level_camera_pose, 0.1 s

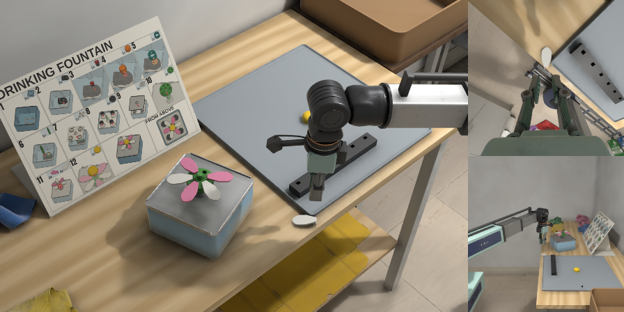R 171 993 855, 0 100 0, 7 0 100, 22. Base. Camera 1109, 0 72 69, 100 0 0
R543748464500600500507500600022 B500500500

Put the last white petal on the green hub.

R547760463500600500517500599022
